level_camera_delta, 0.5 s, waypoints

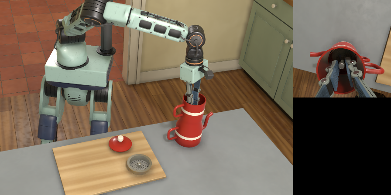R 243 921 1216, 10 99 -8, -65 1 -76, 18. Camera 1094, 4 59 80, 100 -7 0

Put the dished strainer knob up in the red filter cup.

R500475500500500500503
